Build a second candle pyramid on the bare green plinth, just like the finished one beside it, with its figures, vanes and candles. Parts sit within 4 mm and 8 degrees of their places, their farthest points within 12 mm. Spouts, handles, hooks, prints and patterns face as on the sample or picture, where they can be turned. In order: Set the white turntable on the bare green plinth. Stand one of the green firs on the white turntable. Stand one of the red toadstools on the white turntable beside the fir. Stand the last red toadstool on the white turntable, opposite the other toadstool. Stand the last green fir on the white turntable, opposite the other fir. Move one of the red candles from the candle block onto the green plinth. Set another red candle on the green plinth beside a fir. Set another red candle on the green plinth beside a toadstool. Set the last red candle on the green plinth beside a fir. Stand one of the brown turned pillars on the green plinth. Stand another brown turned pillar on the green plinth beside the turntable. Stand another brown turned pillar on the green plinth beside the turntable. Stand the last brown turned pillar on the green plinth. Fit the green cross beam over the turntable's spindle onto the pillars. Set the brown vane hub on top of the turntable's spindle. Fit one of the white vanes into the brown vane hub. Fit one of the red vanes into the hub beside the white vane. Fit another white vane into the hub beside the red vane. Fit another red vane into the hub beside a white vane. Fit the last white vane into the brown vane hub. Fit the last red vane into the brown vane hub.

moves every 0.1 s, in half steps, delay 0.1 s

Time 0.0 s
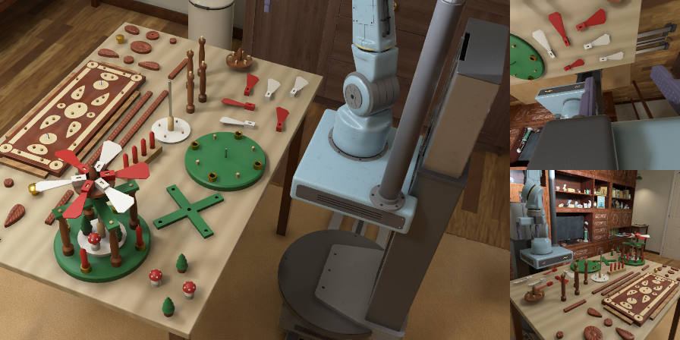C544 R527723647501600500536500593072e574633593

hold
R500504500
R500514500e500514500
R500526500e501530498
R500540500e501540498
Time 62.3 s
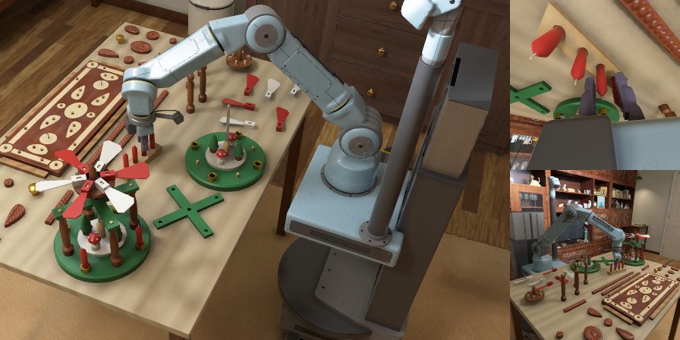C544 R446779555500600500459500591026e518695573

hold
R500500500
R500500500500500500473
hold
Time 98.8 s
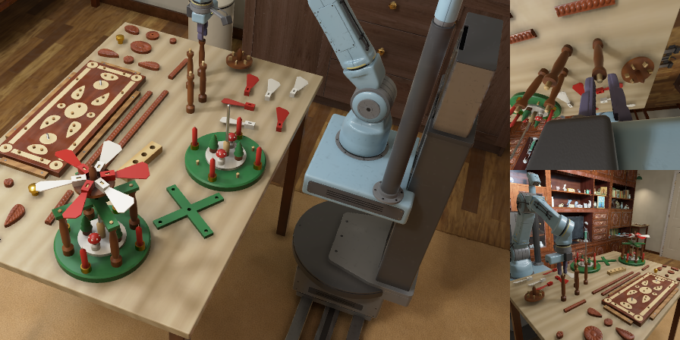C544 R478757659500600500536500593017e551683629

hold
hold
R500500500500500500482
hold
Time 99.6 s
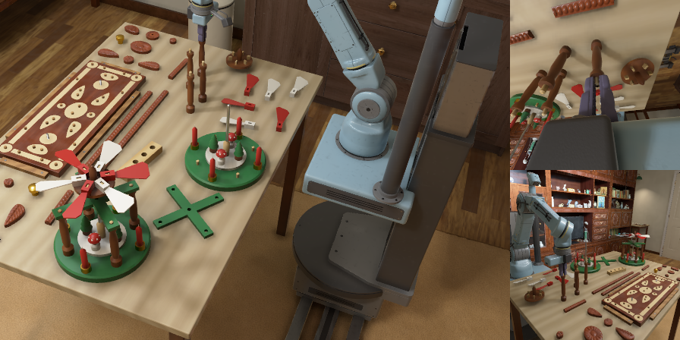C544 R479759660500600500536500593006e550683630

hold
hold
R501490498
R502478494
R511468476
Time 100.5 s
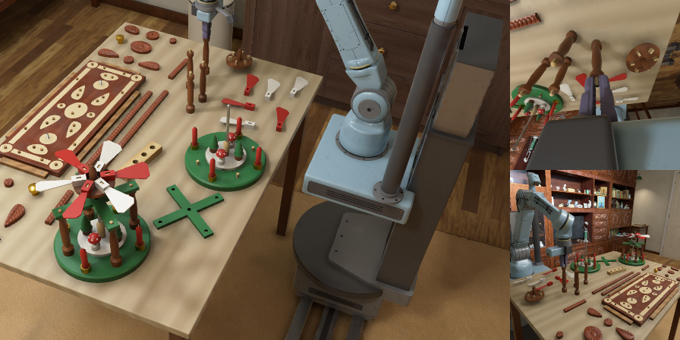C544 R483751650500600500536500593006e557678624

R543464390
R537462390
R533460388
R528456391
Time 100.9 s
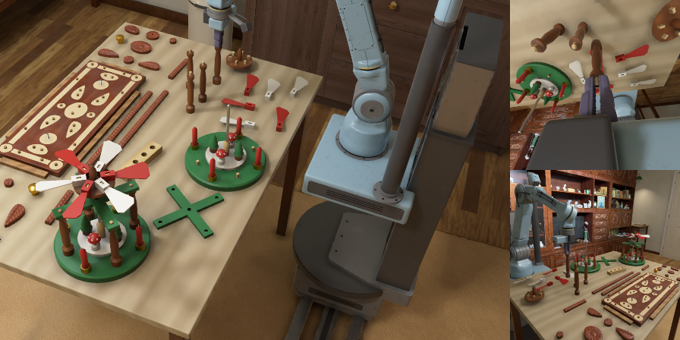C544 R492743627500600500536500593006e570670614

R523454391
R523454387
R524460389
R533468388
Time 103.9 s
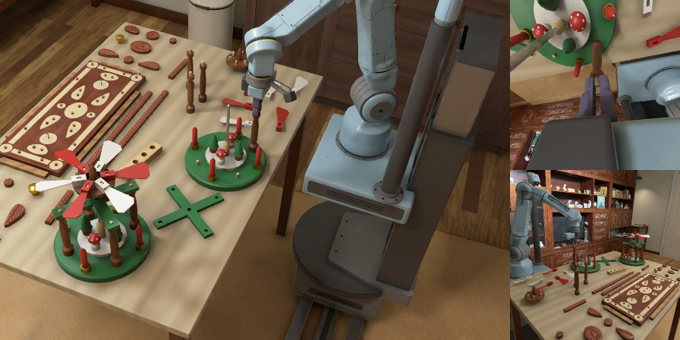C544 R519753566500600500536500593006e584666600

R500522500
R500520500
R500520500
hold
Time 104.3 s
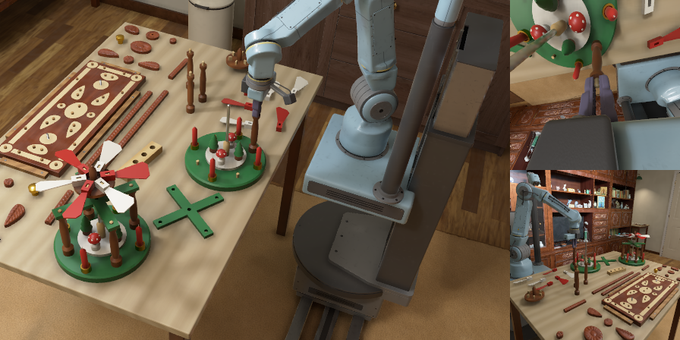C544 R519754566500600500536500593006e583666599

hold
R500508500
R500498500501500498510
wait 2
R500498500
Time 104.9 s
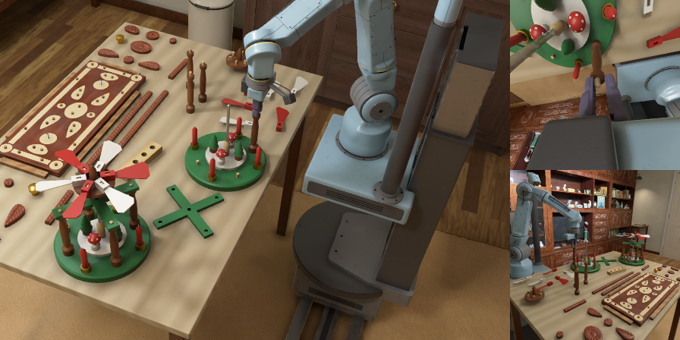C544 R519754566500600501536499593016e583666599

hold
hold
hold
R499488497
R497478497
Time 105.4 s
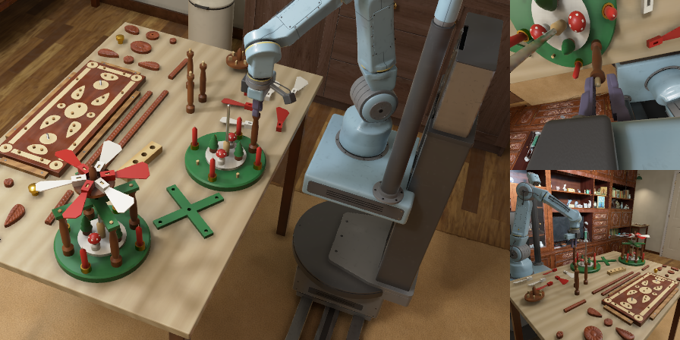C544 R519753566500600501536499593016e583666599

R493476502
R489480513
R474486535
R459492557
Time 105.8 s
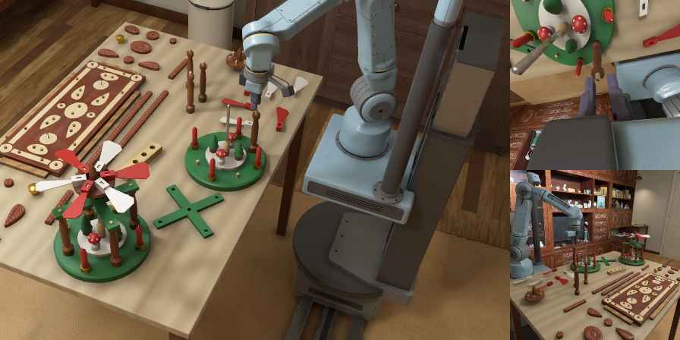C544 R517748567500600501536499593016e584666600

R445498580
R438500592
R434502602
R436504602
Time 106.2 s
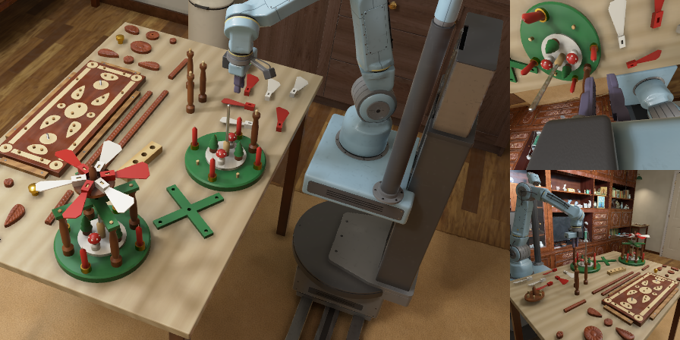C544 R505748585501600501536499593016e579667603

R438504603499500502500
R439504605
R441504600
R444504594
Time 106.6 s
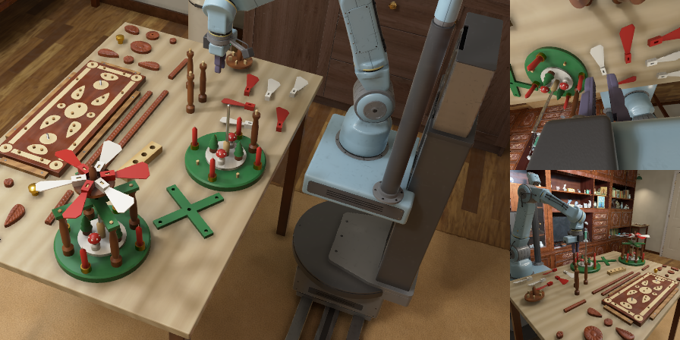C544 R491748608500600500536500593016e570670609

R451506580
R464508563
R476510540
R486510520
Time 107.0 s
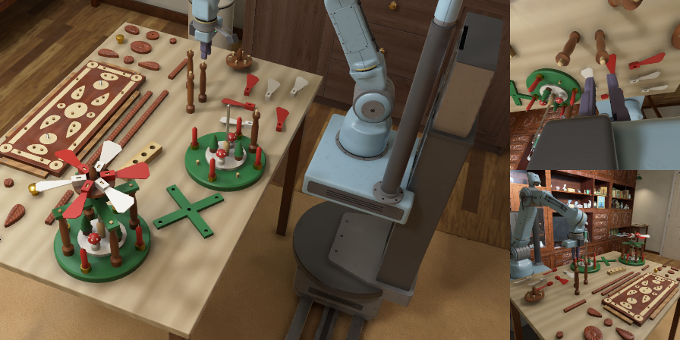C544 R482750624500600500536500593016e560675615

R495506509
R499502502
hold
hold
R501512498
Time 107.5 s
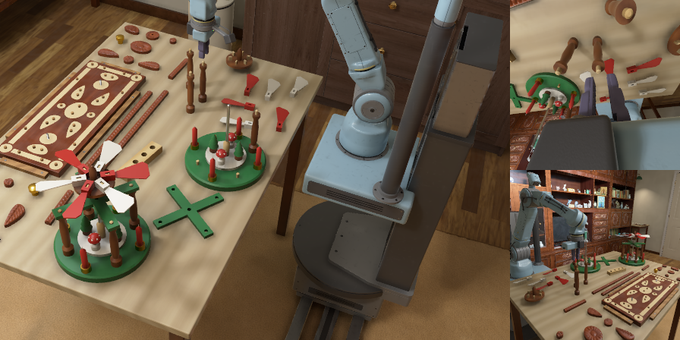C544 R481751625500600500536500593016e558676616

R501526498
R499530497
R500526500
R501522503
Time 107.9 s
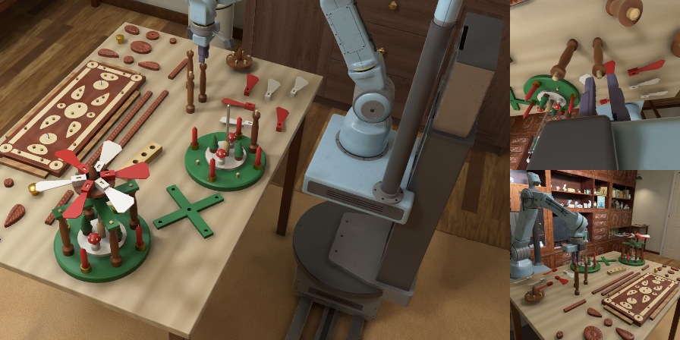C544 R481755625500600500536500593016e557677616

R502514505
R500506504
hold
hold
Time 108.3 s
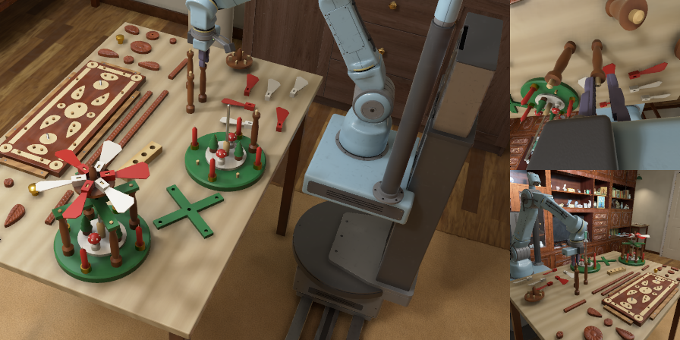C544 R481758626500600500536500593016e556677616

R500500500500500500484
hold
hold
hold
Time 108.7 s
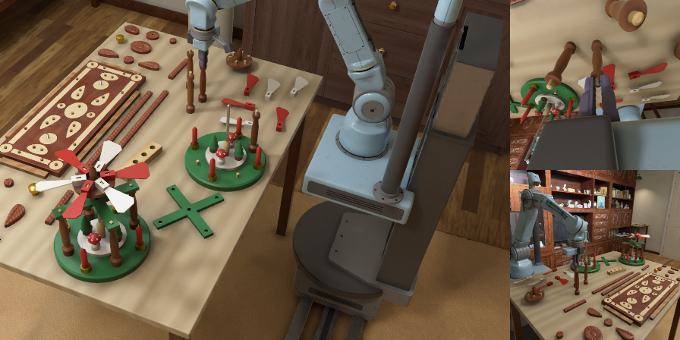C544 R481759626500600500536500593007e556677617

hold
hold
hold
hold
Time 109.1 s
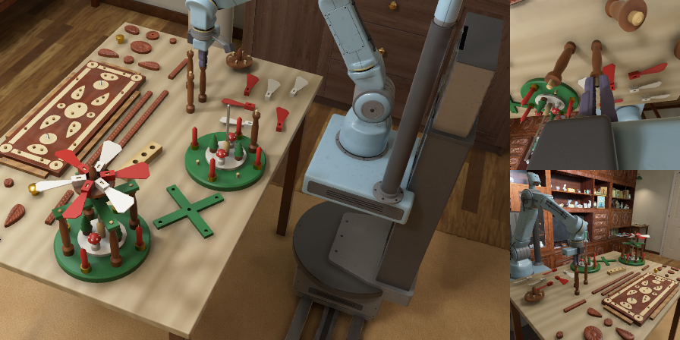C544 R481759626500600500536500593006e556677616

R501490498
R502480494
R506470477
R509464454
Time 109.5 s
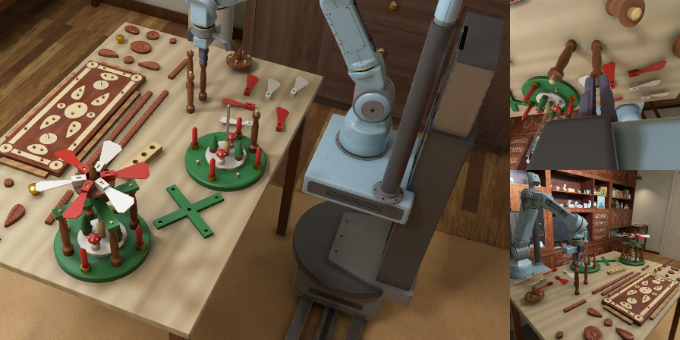C544 R481756625500600500536500593006e557677616

R515462425
R521466403
R525476392
R525484388
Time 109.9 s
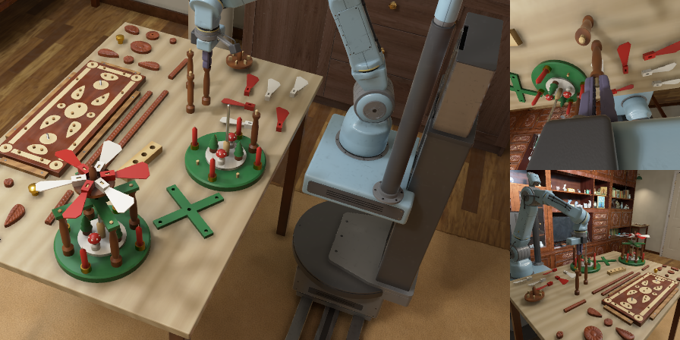C544 R485748607500600500536500593006e562673610

R523488391
R521490397
R519498413
R515506431
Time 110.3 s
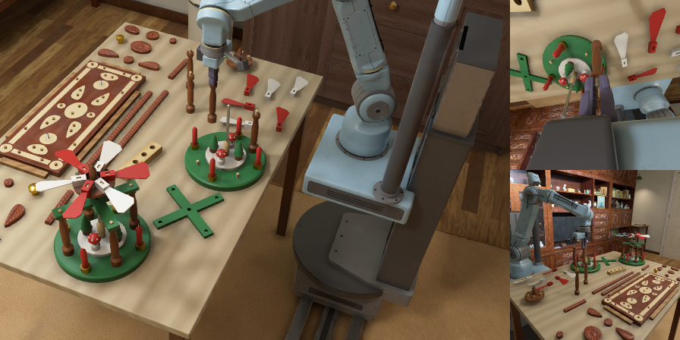C544 R490746584500600500536500593006e566672603

R509512459
R505514481
R502508494
R501502498
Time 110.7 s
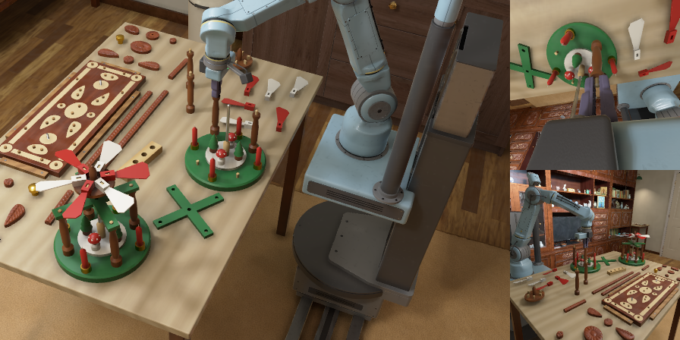C544 R492748576500600500536500593006e566672600

hold
hold
R500504500
R499508502
R499510502
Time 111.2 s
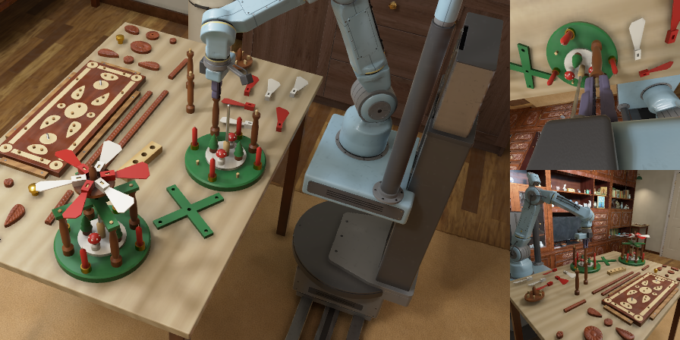C544 R492749576500600500536500593006e566672600

R499510502
R498512499
R500512500
R500512500
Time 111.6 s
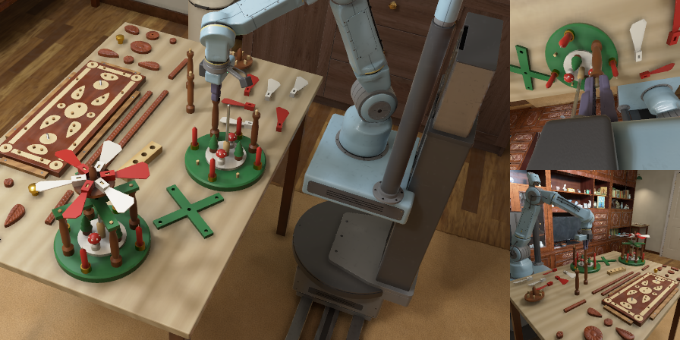C544 R492751576500600500536500593006e565672600

R500514500
R500518500
R500518500
R500520500
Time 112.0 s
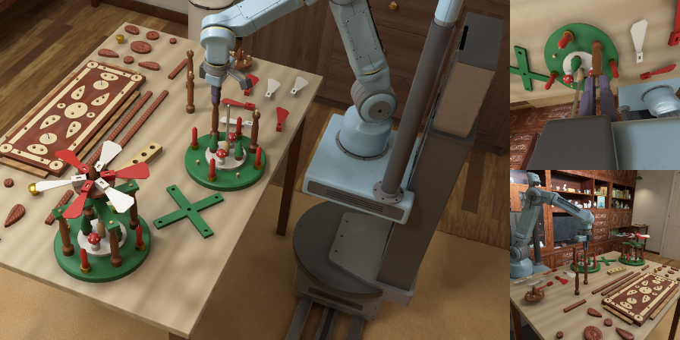C544 R492753576500600500536500593006e564673599

R500522500
R500522500
R498522499
hold
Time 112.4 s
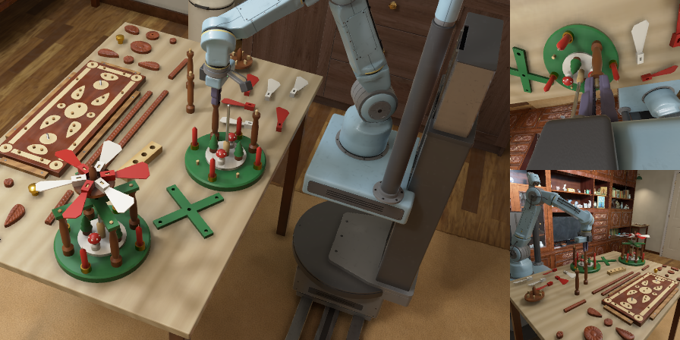C544 R492754576499600500536500593006e564673599

hold
R498510499
R498502499498500499510
R500500500
R500500500
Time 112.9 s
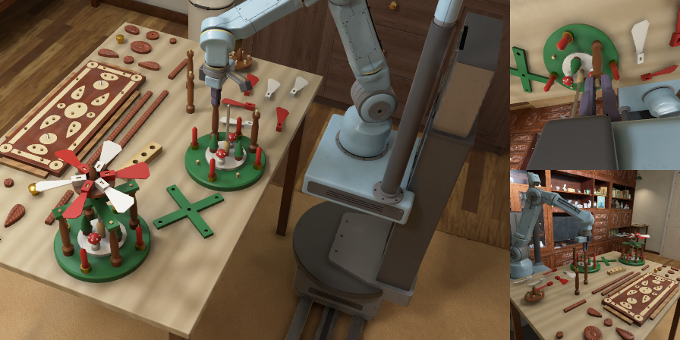C544 R492754576500600500536500593014e564673599

hold
hold
hold
R499488497
R498478495
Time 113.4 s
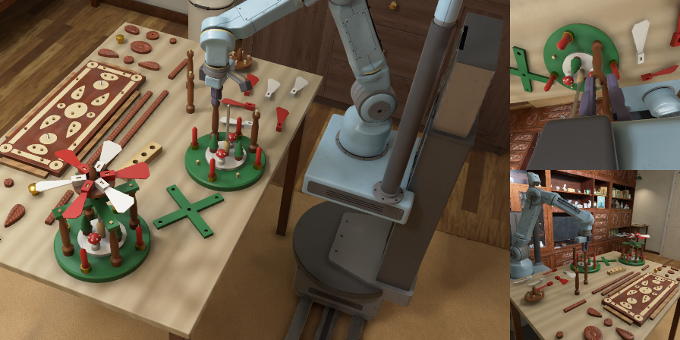C544 R492754576500600500536500593016e564673600

R496472500
R491474514
R482480536
R470488557
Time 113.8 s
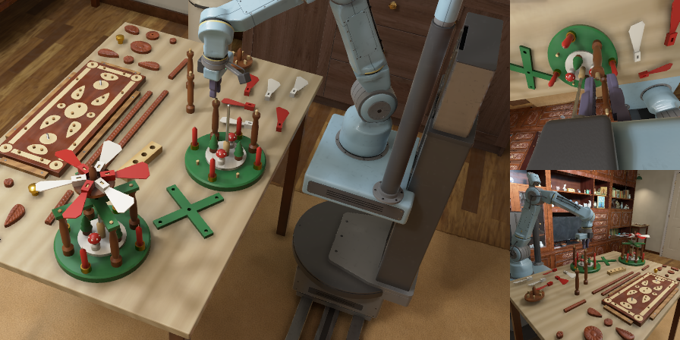C544 R490748578500600500536500593016e565672600

R459498576
R453510587
R451516591502500501500
R453518585
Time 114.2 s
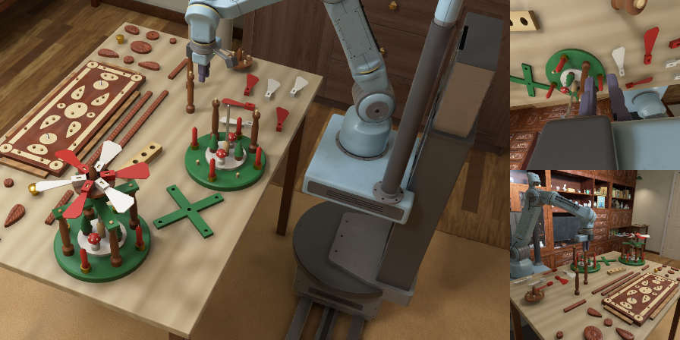C544 R481748595500600500536500593016e560675605

R463512571e467520532
R470508557
R482506538500500500500
R488506521
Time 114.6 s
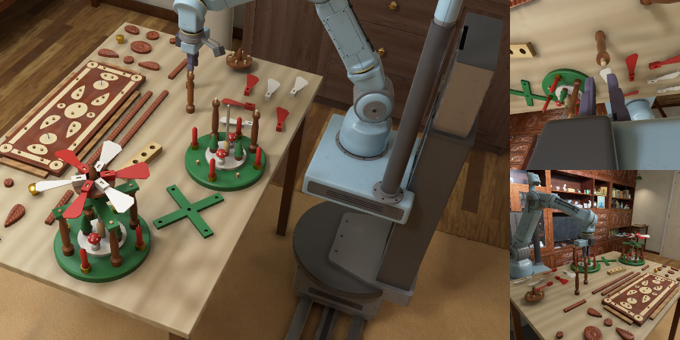C544 R473751610500600500536500593016e553679611

R495502509
R499500504
hold
hold
R500512500
